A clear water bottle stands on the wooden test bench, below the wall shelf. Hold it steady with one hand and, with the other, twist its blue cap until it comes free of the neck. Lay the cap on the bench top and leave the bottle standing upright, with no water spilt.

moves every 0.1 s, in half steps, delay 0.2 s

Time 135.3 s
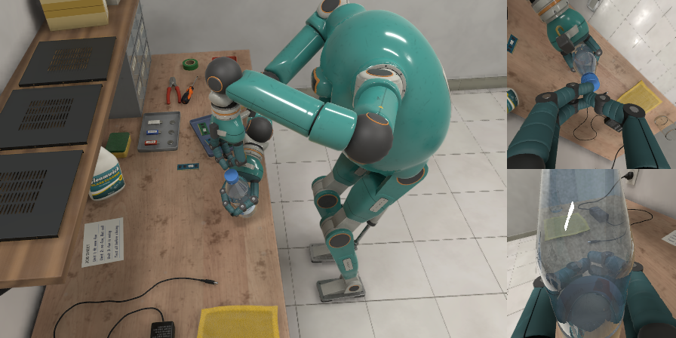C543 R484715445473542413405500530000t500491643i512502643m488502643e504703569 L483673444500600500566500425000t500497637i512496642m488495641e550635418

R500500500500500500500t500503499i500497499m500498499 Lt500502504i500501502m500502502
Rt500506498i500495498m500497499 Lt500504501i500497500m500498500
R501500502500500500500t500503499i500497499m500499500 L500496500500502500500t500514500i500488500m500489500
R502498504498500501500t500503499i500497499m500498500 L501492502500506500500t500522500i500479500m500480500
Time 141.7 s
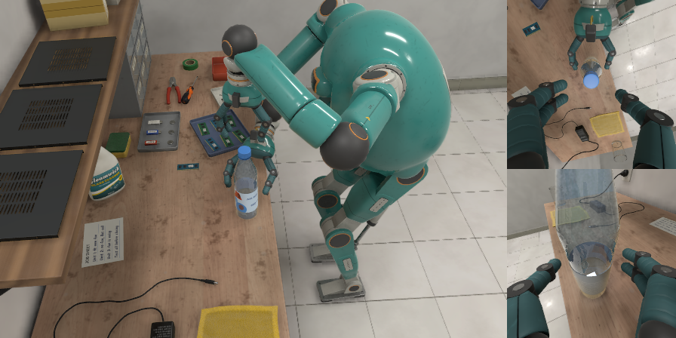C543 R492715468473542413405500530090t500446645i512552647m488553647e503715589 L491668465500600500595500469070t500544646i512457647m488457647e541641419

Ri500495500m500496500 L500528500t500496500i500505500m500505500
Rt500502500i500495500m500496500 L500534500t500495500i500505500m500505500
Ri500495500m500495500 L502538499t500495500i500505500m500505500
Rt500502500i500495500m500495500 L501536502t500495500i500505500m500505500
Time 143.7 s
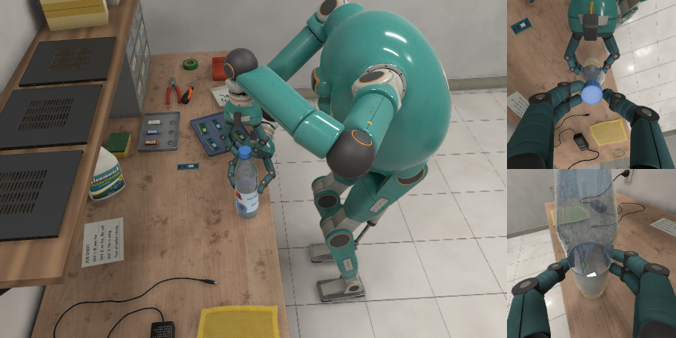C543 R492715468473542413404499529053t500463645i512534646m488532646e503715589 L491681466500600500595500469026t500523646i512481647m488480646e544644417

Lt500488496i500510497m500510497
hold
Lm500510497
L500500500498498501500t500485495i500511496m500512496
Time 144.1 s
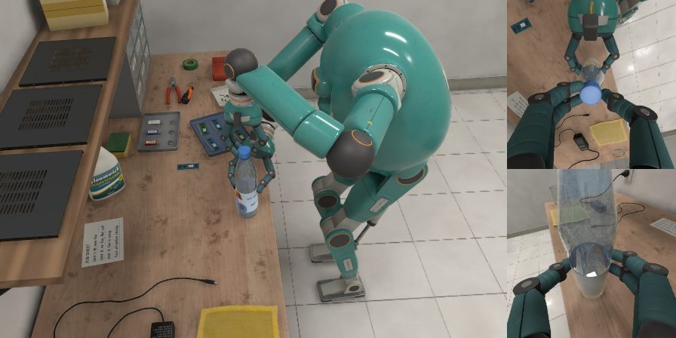C543 R492715468473542413404499529050t500464645i512532646m488531646e503715589 L491681466500600500595500469023t500521645i512481647m488481646e544644417

L500500500498490501500t500478491i500517494m500518494
L500500500500476500500t500477490i500518493m500518493
L500498500500452500500m500519493
L500498500500432500500t500474488i500520492m500521492e503492501
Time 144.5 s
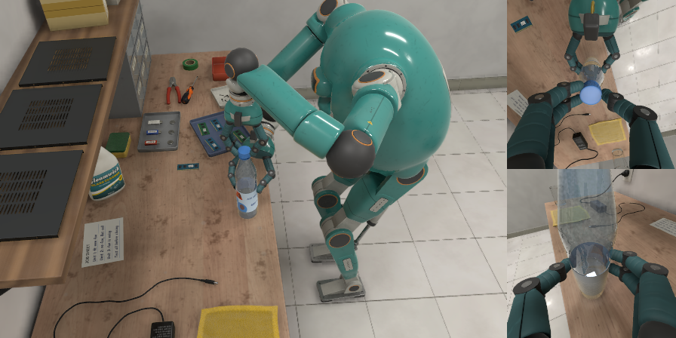C543 R492715468473542413404500529050t500465645i512532646m488530646e503715589 L491681466500600500596500472023t500521645i512481646m488481646e544644417

R498500501500502500500 L501498502500428500500t500471486i500521491m500524490
L501498502500436500500t500468483i500523489m500526488
Rt500517496i500486497 L500500500502460499500m500526489
Rt500515497i500485497m500492499 L500500500t500470485i500522490m500523490
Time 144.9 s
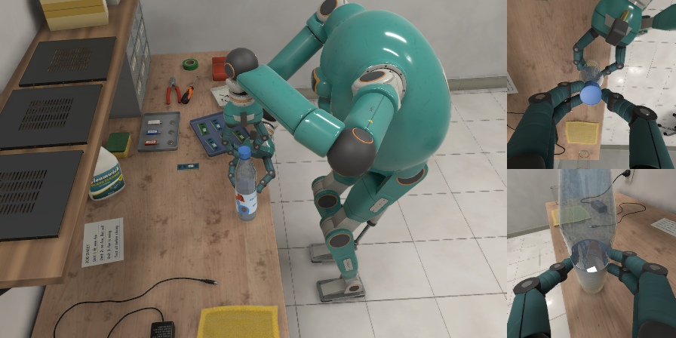C543 R492715468474542413404500529047t500466644i512532646m488528646e503715589 L491681466500600499599500514022t500521645i512482646m488481646e544643418

Rt500510498i500488498m500497500
R500498500t500505500i500491499m500501501 Lt500468483i500523490m500524490
Rt500502500i500495499m500502501e496494500
Rt500501500i500498500m500501500 L501500497
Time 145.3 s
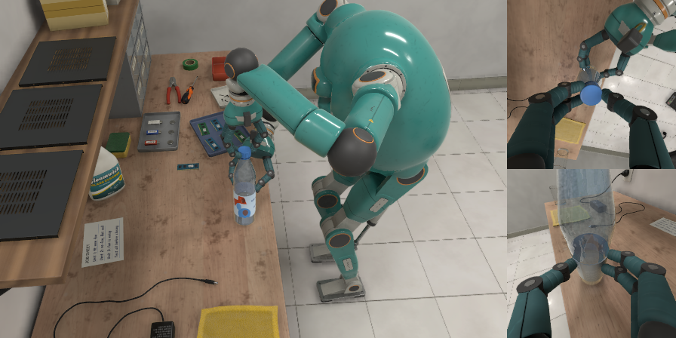C543 R492715468473542413404500529038t500471644i512530646m488522645e503715589 L491681466500600500595501531021t500521645i512482646m488482645e544643417

R499500498t500500499i500501499 L498500492
R498500496t500499499i500502499m500501499 L495500482
R497500495t500498500i500503500m500503500 L495500476
R499500494t500497500i500504500m500505500 L495498476500500500500t500470485i500521491m500522491
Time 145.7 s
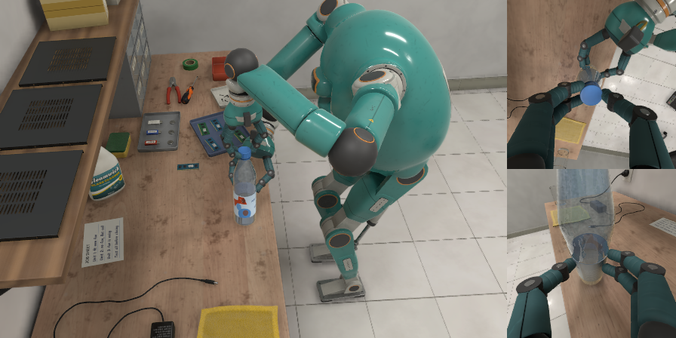C543 R492715468473542413404500529041t500469644i512531646m488523645e502714589 L490681464500600500595500530021t500521645i512482646m488482645e545643417

R499500494t500487501i500512501m500517501 L494498479t500476489i500517493m500518493
R498500492t500476500i500520500m500525501 L495498485t500477491i500516494m500518494
R497500490t500479500i500520500m500526501 L496500488t500477490
Rt500487500i500514500
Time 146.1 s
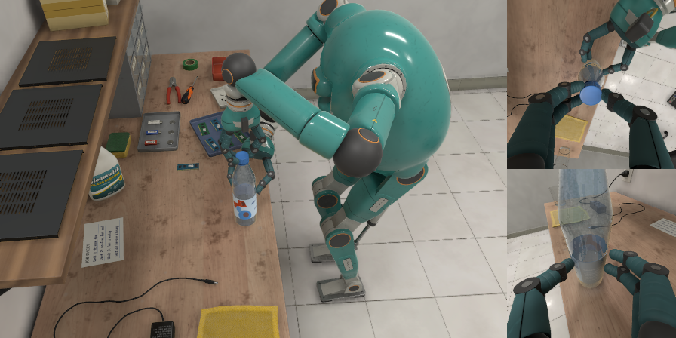C543 R491715466473542413404500530057t500461645i512538646m488532646e503714588 L489681460500600500595500530022t500521645i512482646m488481646e547642417

hold
Rm500504500
hold
hold
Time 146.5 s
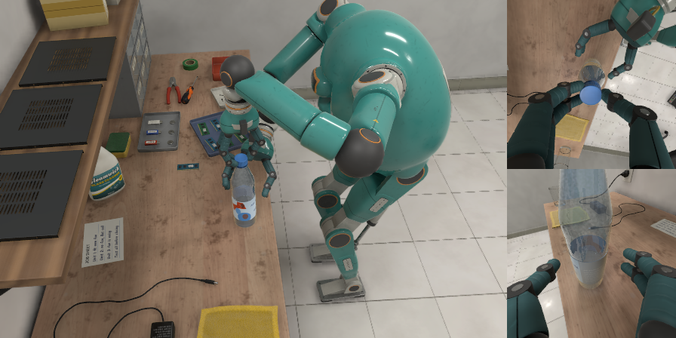C543 R491715465473542413404500529093t500444645i512554647m488553647e503713587 L489681459500600500595500530022t500521645i512482646m488481646e548642416

Lt500483493i500513495m500514495
R499500498 Lt500494498i500505498m500505498
Lt500501500i500499500m500499500
L500498500t500502500i500498500m500498500
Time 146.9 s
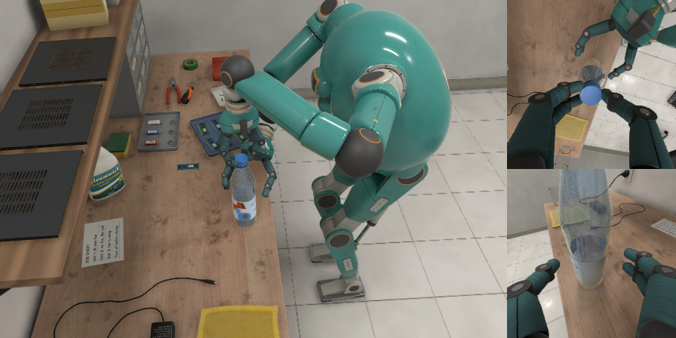C543 R491715465473542413404500529094t500444645i512555647m488555647e503713587 L489681459500600500595500530022t500521645i512482646m488481646e548642416

Lt500503500i500497500m500497500
Lt500504500i500496500m500496500
Lt500512500i500487500m500487500
Lt500515500i500484500m500484500
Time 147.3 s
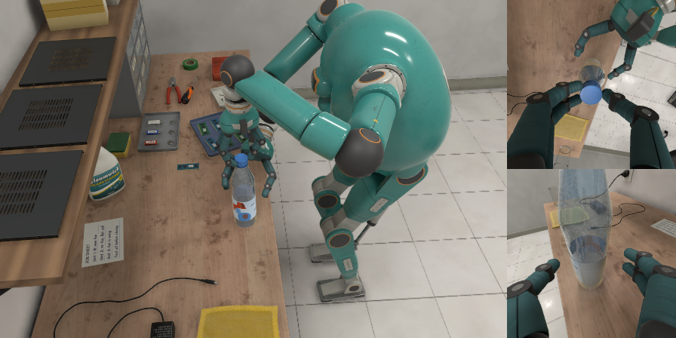C543 R491715465473542413404500529094t500444645i512555647m488555647e503713587 L489680459500600500595500530028t500524646i512479647m488478647e547642417

Lt500512500
hold
hold
hold
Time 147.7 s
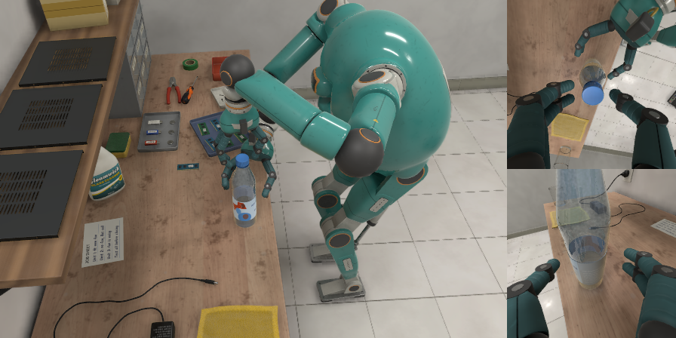C543 R491715465473542413404500529094t500444645i512555647m488555647e503713587 L489680459500600500595500530057t500538646i512464647m488464647e547642417

hold
R501500497
R500500496
R499500494 L500498500500508500500
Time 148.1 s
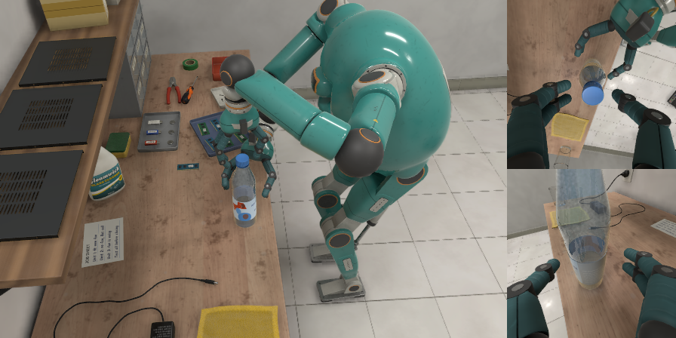C543 R491715465473542413404500529094t500444645i512555647m488555647e503713587 L489680459500600500595500530059t500539646i512463646m488462647e547642417

R498500492 L500494500500518500500
R497500490 L500492500500528500500
R499500489 L500490500500534500500
R499500489 L500488500500536500500
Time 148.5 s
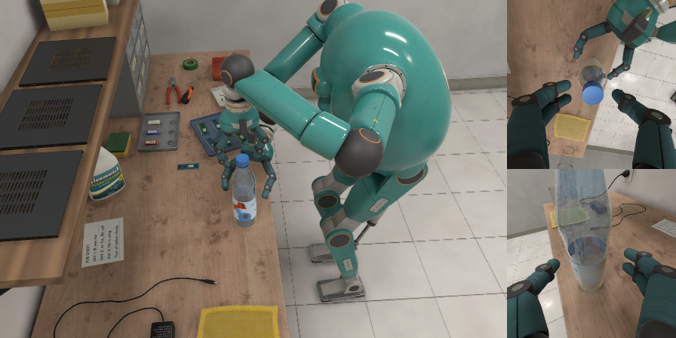C543 R491715464473542413404500530094t500444645i512555647m488555647e503713586 L489680459500600500597500524059t500539646i512463646m488462647e547642417

R497500490 L500488500499538498500
R498500492 L498488501499538498500
R499500494 L498488501500538500500e499492503
R497500495 L500488500500538500500e501490502
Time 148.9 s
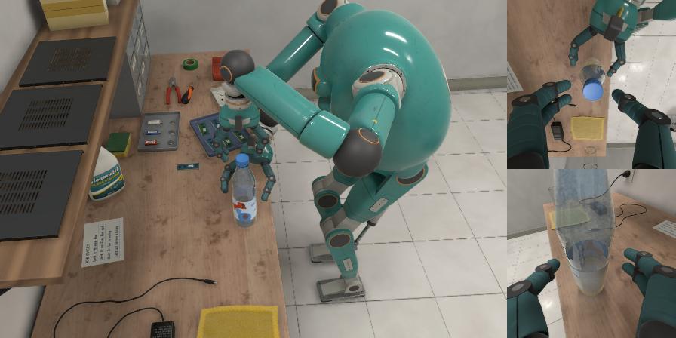C543 R490715461473542413404500529094t500444645i512555647m488555647e503712583 L489677459500600500600500494059t500539646i512463646m488462647e546643417

R498500496 L502488499500534500500e498498501
R501498497 L500492500500526500500
R501504497501500497500 L500498500500518500500
L500496500500510500500
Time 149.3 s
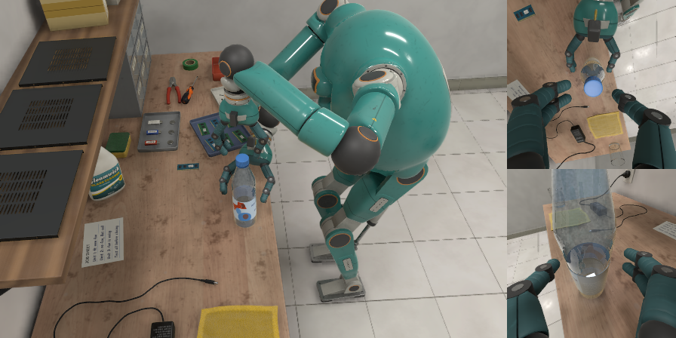C543 R490715460473542413404500529094t500444645i512555647m488555647e503712582 L489675459500600500596500471059t500539646i512463646m488462647e546641417

R500500500500500500500
hold
hold
R502498499t500507500i500495500m500495500 L500502500t500495500i500505500m500505500
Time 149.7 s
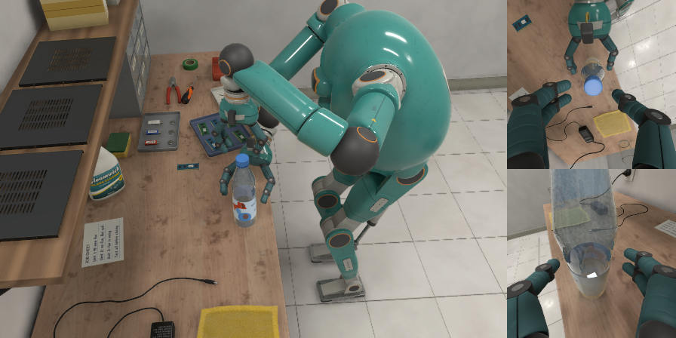C543 R490715460473543413404500529094t500444645i512555647m488555647e503712582 L489674459500600500593500462059t500539646i512463646m488462647e545642417

R504498498 L502508499
L504516498t500495500i500505500m500505500
R504500498i500495500m500495500 L504520498t500495500i500505500m500505500
Ri500495500m500495500 L504520498t500495500i500505500m500505500
Ri500495500m500495500 L502518499t500495500i500505500m500505500
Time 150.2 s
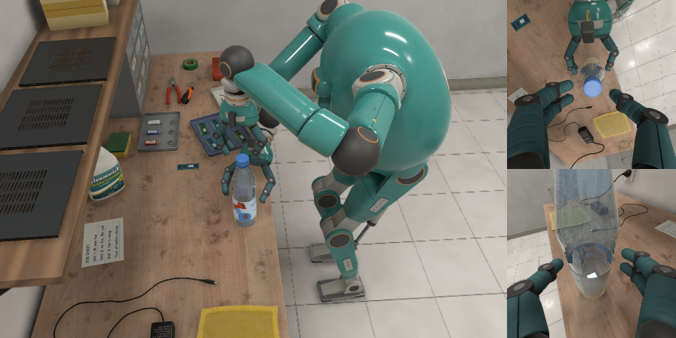C543 R490715460473543413404500529083t500450645i512550647m488550647e504712582 L489677459500600500593500463050t500534646i512467647m488467647e547642417

Rt500502500i500495500m500495500 L500514500t500494500i500505500m500505500
Rt500503500i500495500m500495500 L500510500t500494500i500505500m500505500
Rt500504500i500495500m500495500 Lt500494500i500505500m500505500
Rt500504500i500495500m500495500 Lt500494500i500505500m500505500
